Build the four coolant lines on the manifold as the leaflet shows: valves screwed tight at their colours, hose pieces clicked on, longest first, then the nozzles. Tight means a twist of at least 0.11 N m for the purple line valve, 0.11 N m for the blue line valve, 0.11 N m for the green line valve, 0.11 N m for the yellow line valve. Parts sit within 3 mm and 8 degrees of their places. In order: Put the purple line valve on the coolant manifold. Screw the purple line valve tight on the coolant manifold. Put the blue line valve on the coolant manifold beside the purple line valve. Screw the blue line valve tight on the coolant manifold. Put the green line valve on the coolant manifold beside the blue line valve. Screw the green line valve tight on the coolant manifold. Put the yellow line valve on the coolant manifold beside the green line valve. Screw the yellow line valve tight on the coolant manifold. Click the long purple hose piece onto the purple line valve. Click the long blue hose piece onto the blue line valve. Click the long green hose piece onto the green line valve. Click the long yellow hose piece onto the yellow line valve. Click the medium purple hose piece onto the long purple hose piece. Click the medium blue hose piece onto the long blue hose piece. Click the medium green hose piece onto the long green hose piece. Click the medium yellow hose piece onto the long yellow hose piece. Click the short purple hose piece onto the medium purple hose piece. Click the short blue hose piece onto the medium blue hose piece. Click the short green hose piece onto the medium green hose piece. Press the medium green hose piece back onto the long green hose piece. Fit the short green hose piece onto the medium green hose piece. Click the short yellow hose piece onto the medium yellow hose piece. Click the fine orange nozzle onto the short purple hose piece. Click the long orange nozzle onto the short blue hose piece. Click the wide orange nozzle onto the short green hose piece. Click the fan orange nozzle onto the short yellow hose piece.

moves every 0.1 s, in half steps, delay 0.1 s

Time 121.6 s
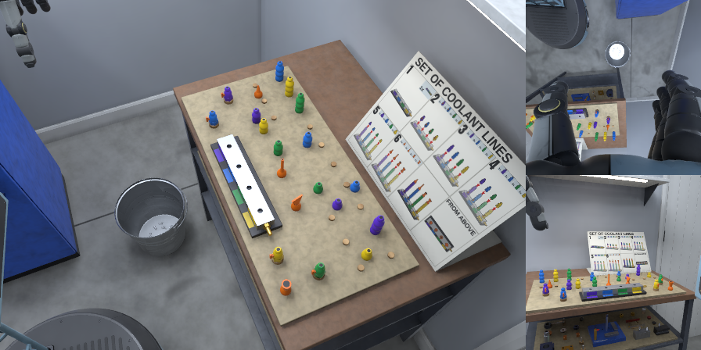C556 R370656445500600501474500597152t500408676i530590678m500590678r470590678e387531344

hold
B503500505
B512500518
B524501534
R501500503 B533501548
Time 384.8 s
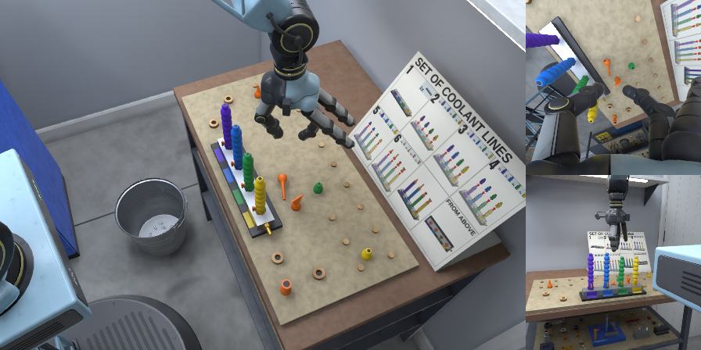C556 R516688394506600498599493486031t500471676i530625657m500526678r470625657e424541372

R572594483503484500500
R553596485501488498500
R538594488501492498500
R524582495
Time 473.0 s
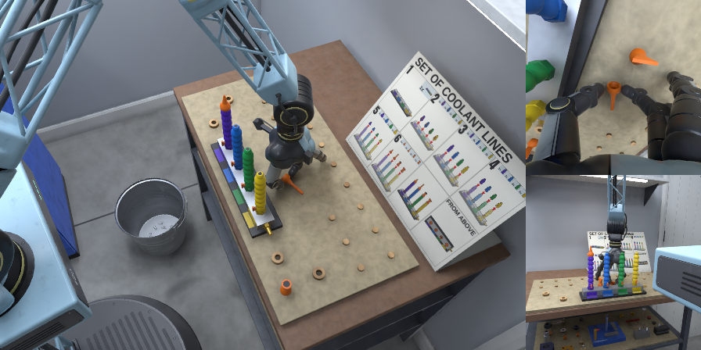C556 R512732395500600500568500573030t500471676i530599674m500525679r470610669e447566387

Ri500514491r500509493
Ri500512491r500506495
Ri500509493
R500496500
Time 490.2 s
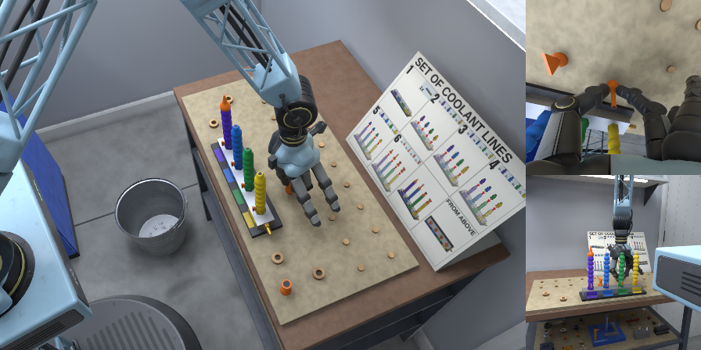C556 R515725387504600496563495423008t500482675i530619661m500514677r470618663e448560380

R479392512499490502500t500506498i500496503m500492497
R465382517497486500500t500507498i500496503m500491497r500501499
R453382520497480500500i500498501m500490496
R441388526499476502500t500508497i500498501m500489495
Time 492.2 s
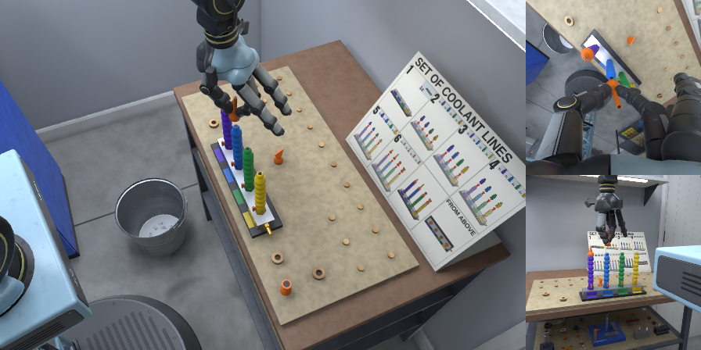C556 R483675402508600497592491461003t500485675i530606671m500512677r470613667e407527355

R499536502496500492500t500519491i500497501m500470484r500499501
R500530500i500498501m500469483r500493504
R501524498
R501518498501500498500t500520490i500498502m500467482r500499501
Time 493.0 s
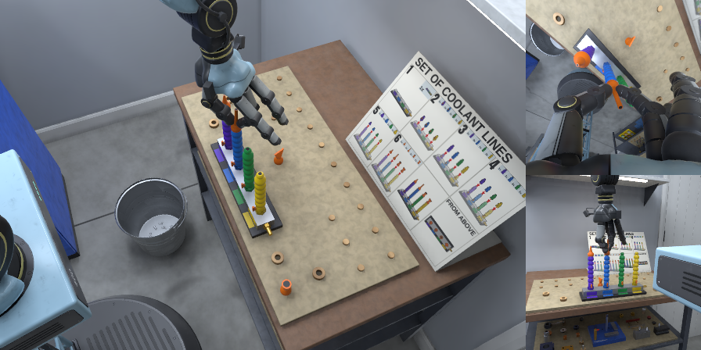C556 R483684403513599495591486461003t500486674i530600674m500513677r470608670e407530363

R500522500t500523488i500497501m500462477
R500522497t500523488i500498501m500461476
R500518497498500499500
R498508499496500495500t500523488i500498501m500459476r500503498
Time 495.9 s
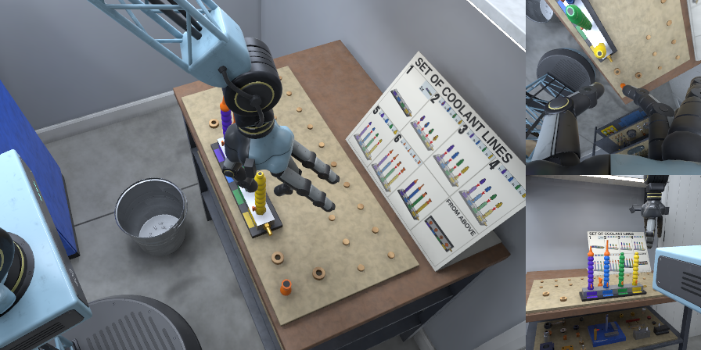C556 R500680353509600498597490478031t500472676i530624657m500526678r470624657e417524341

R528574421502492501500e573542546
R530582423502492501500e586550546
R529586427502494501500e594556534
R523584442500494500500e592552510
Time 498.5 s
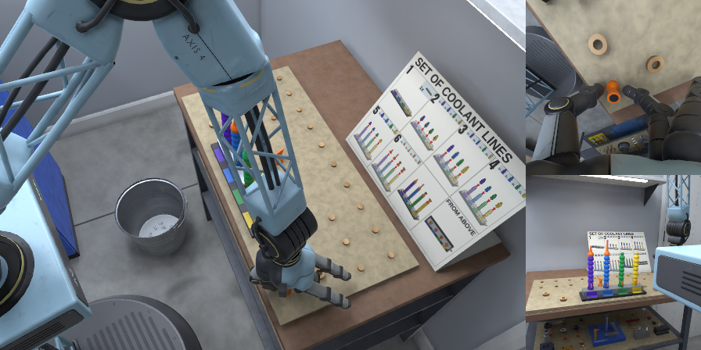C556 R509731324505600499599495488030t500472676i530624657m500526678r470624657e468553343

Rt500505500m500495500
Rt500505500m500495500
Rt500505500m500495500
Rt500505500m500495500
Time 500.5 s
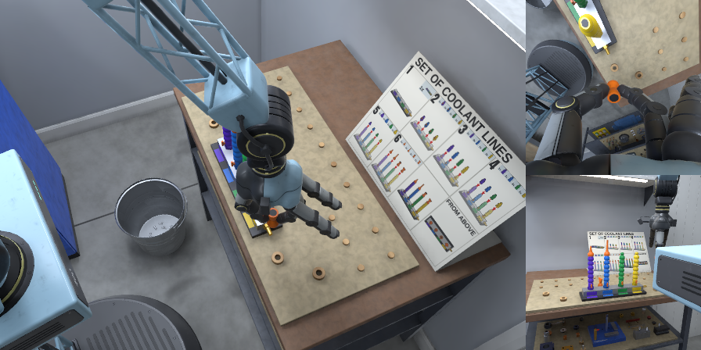C556 R501688348507600500599493488011t500482676i530620661m500516678r470617663e429527340

R467440602
R465448601
R470460592500500503500
R474470583
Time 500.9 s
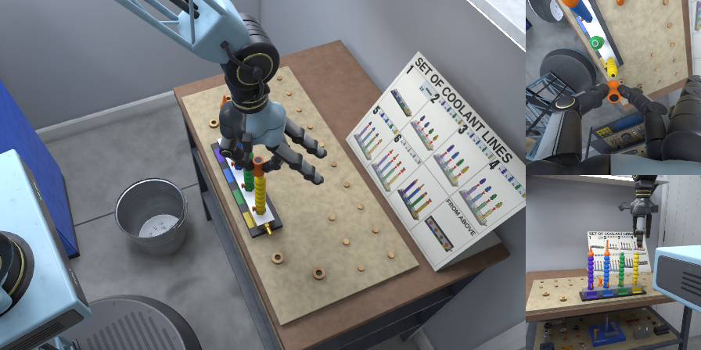C556 R494676370507600499599493487011t500482676i530620661m500516678r470617663e416523339

R477480568
R482488554
R488500536
R495506521
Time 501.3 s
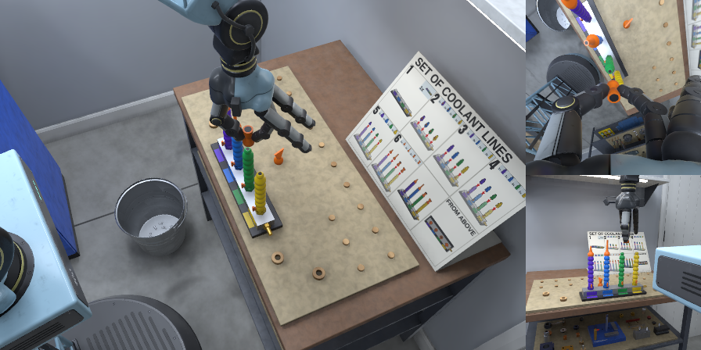C556 R490672384506600499599494487011t500482676i530620661m500516678r470617663e413523342

R498504509
R499502502
hold
R500500500
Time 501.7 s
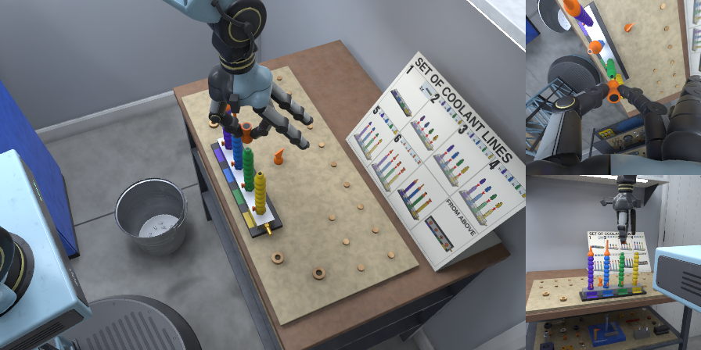C556 R490673385506600499599494487011t500482676i530620661m500516678r470617663e413524343

R500500500
R499506502
R500516503
R502528504
R502538504
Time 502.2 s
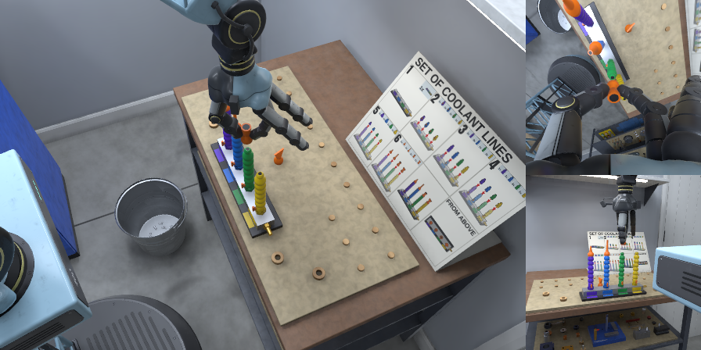C556 R489674386506600499599494487011t500482676i530620661m500516678r470617663e414524345

R500536503
R500530500
R500522497
R501520498
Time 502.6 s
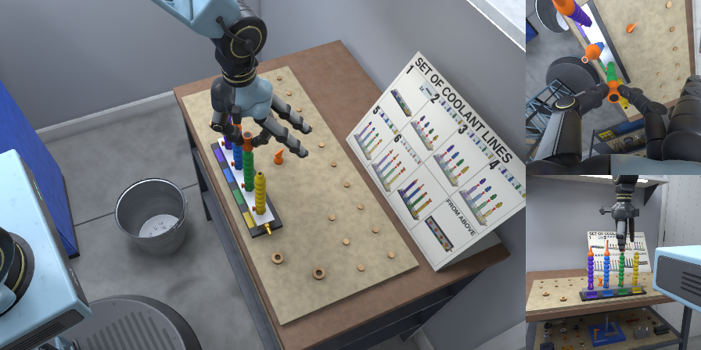C556 R490682386505600499599495487011t500482676i530620661m500516678r470617663e417527349

R500518500
R500518500
R500520500
R500522500
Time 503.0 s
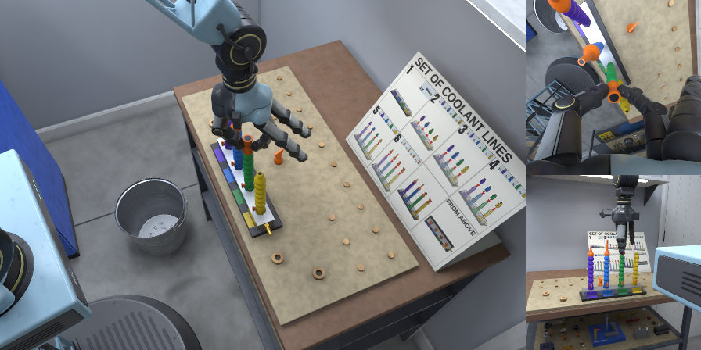C556 R490685386506600500599494487011t500482676i530620661m500516678r470617663e419528351

R500518500
hold
R498510499500500497500
R498502499498500493500
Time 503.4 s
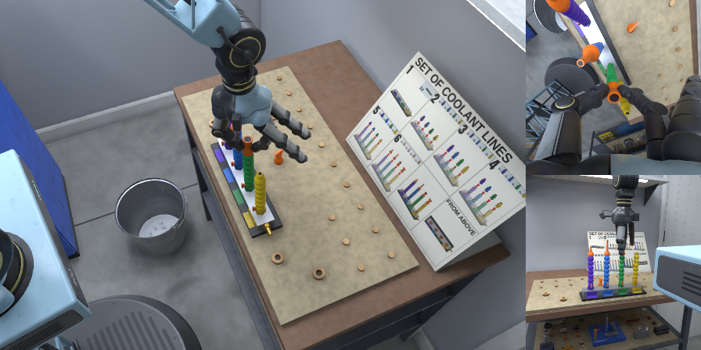C556 R490686386506600500599494487011t500482675i530620661m500516678r470617663e419528351

R498494499499500494500
R500490500
R501492498
Rt500505498m500492497
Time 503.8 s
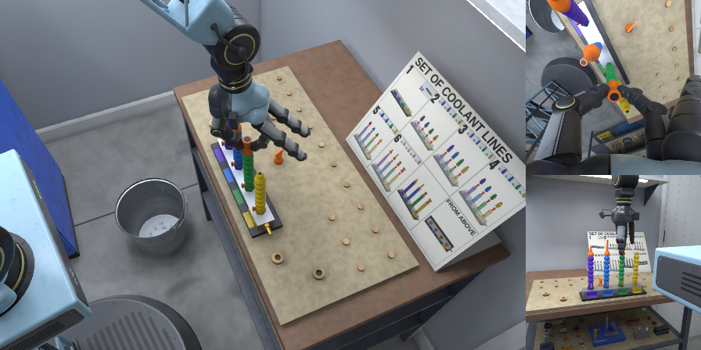C556 R489685386509600499599491487010t500482676i530620661m500515678r470617663e417527351

Rt500507498i500499501m500490496
R500496500m500490496r500499501
Rt500508497i500498502m500489495r500498501
Rt500504499i500499500m500494498r500499501
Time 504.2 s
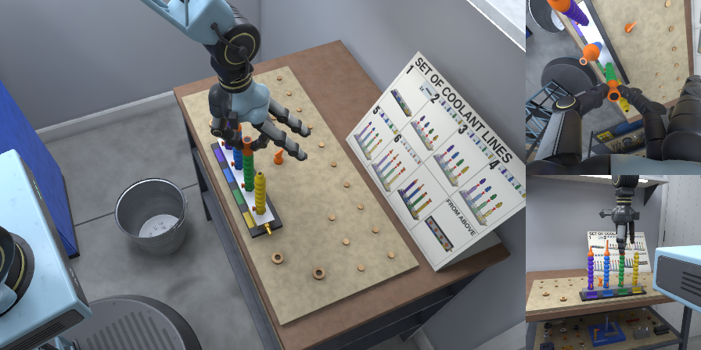C556 R490684386509600499599491487009t500482676i530619662m500515678r470617664e417527351

R500498500t500500499i500501499m500499500r500501499
Rm500500499
Rt500499499i500501500m500500499
R500492500t500499500i500501500m500500499r500503497
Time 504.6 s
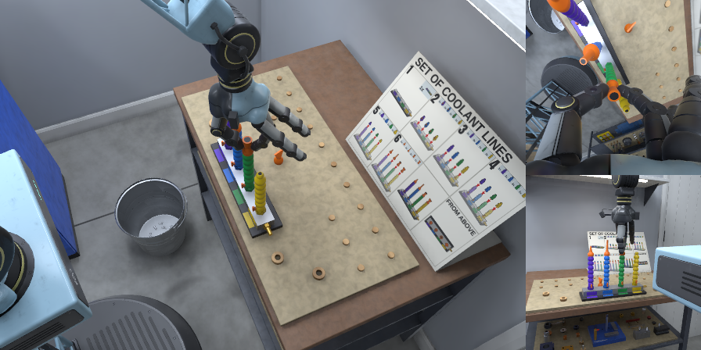C556 R490684386509600499599491487012t500481676i530620661m500516678r470614666e417527351

R498482499t500499500m500501500
R500464503500502500500t500495500m500505500r500503497
R504446508500506500500t500491500i500503498m500509500r500508494
R517440525500520500500t500490499i500504497m500510499
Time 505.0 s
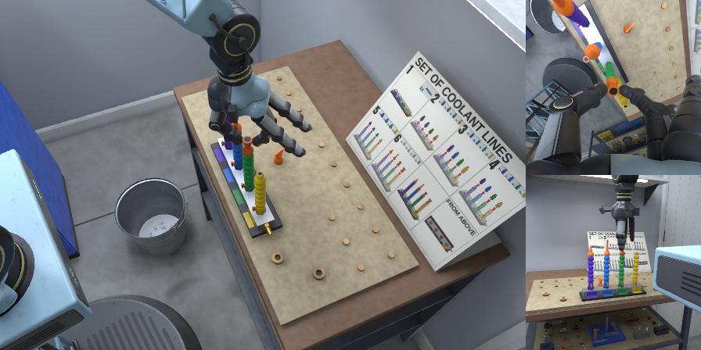C556 R490679387509600499599491486020t500477676i530620661m500520678r470612667e415526348

R536448549500542503500t500494500i500503497m500506500r500507494
R551480572499554504500t500498500i500502498m500502500r500505496
R554528575499558504500t500501500m500499500r500505496e548546580
R549568568500554503500
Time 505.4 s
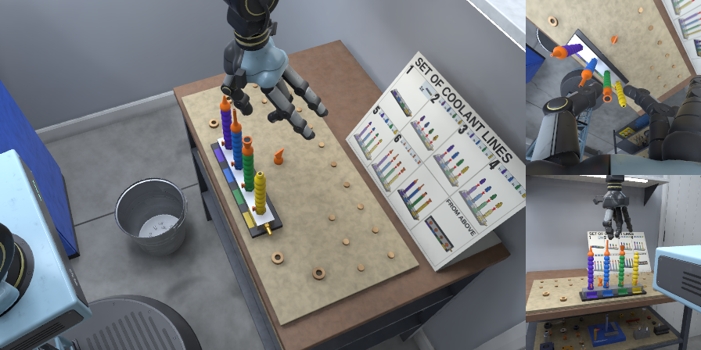C556 R498671398507600497589492455034t500470676i530624658m500528678r470618663e414527353

R541592555502544501500r500505496
R531606543503532500500
R523612529503524500500
R516608519503518500500
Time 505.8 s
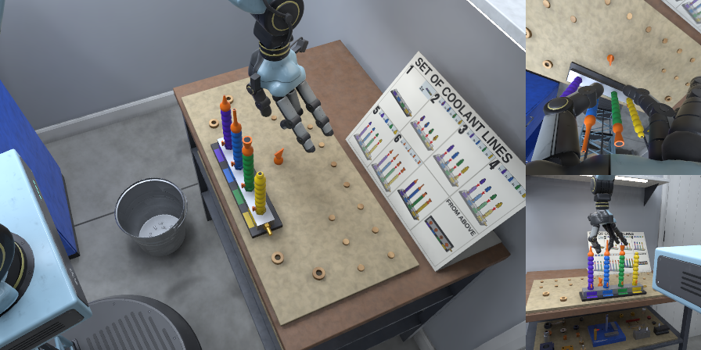C556 R506691409504600495571494430032t500471676i530624657m500527678r470624658e426541372

R511600513501512498500r500501499
R507588508501506498500
R503574502
R502558501
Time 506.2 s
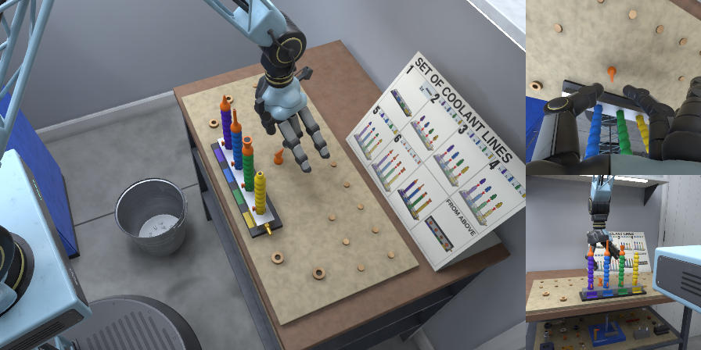C556 R508712412503600495566494425032t500471676i530624657m500527678r470625657e435554383

R500542500501500498500
R500526500
hold
R501502498
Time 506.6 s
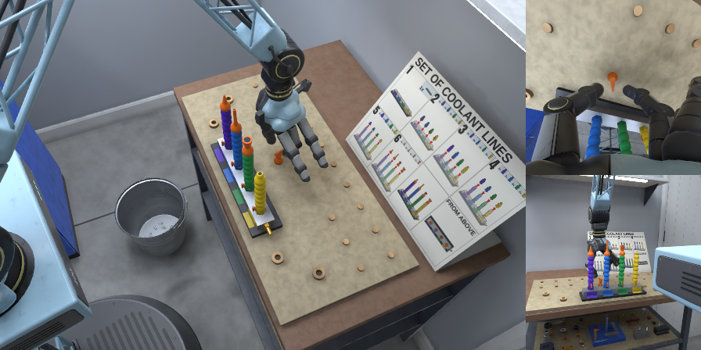C556 R508720412504600495566494425032t500471676i530624657m500527678r470625657e439560386

hold
R500500500
R500504500
R500514500
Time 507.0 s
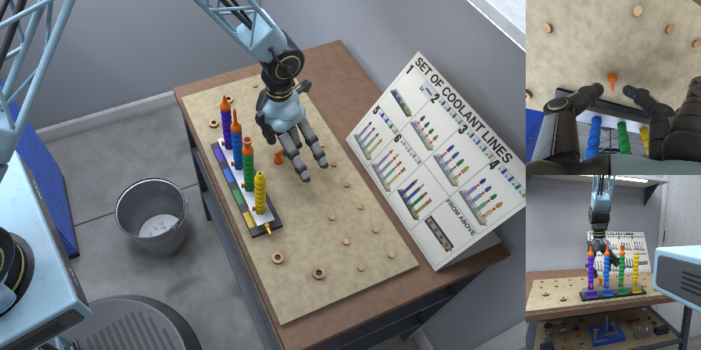C556 R508720412504600496566494425032t500471676i530624657m500527678r470625657e439560386

R501528498
R501542498
R500544500
R500534500
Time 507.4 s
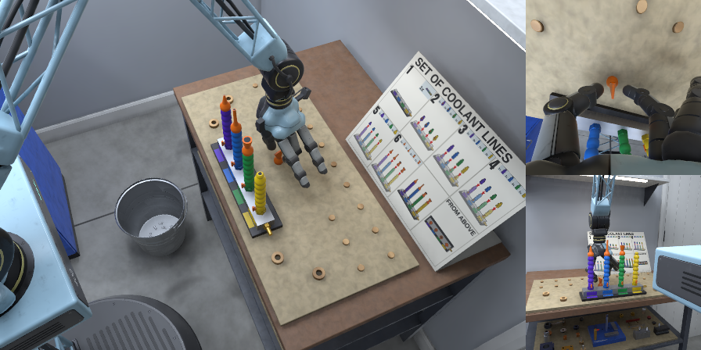C556 R508727412504600496566494425032t500471676i530624657m500527678r470625657e442563388

R500522500
hold
R500502500500502500500
hold
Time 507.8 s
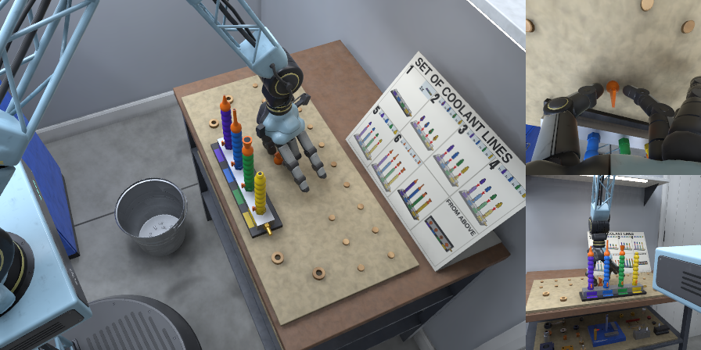C556 R509731412504600496566494425032t500471676i530624657m500527678r470625657e444567389

hold
Rt500503500m500497500
Rt500505500m500495500
Rm500495500
Rt500504500m500495500
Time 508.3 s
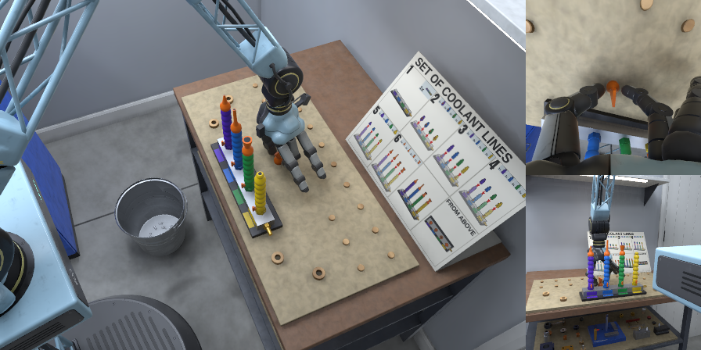C556 R508731412504600496565494424026t500474676i530624657m500524678r470625657e444567390

Rt500504500m500495500
Rt500504500m500495500
Rt500504500m500495500
Rt500504500m500495500
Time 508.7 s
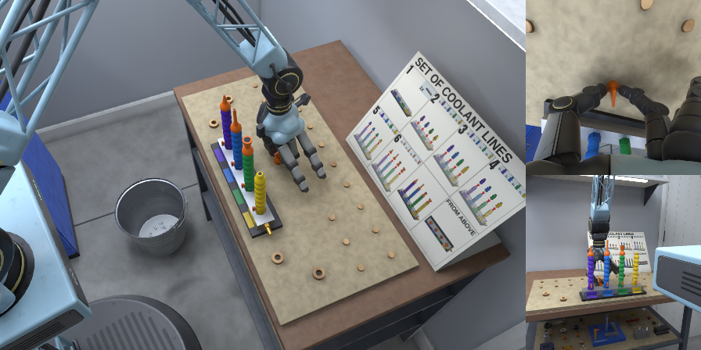C556 R508731412504600496565494424016t500478676i530624657m500518678r470625657e444567390

Rt500501500m500499499
Rt500504499i500498502m500492497r500498502
R498494499t500504498i500496503r500496504
R498482499t500505498m500492497
R498462499500498500500t500505498i500497502m500494498
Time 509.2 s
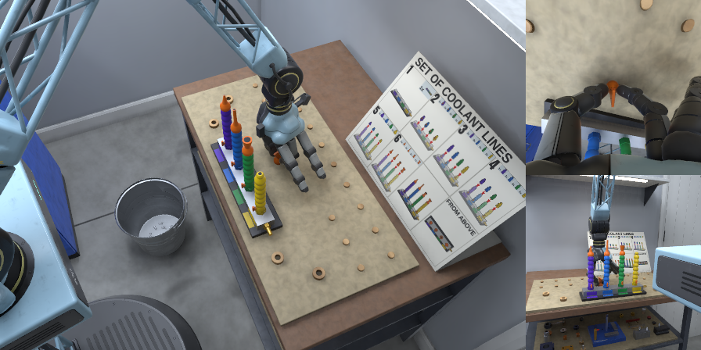C556 R508731412504600496565494424011t500480676i530622659m500515677r470623658e444566389

R500438497t500505499i500497502
R499414492500494500500i500497503m500495498r500499501
R496392485500486500500t500506498i500496503m500493497r500498501
R492380474500478500500t500506498m500491497
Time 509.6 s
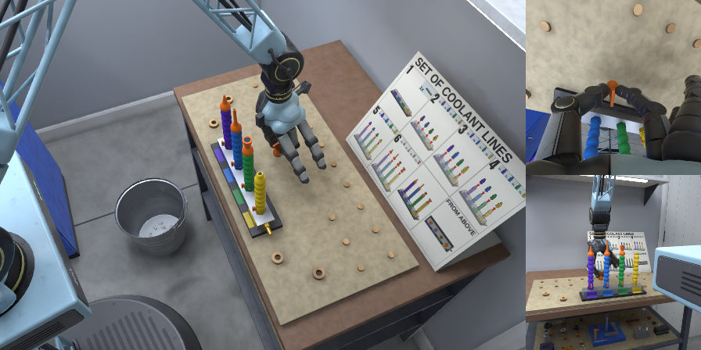C556 R508718411504600496567494426007t500482675i530618662m500513677r470621661e439558385

R488378462499468502500t500507497i500497502m500490496r500498501
R486384448499458502500t500508497i500498502m500489496r500495504
R485392437499450502500t500509497i500498502m500488496r500494504
R479402425499440502500i500497502m500487495r500495504
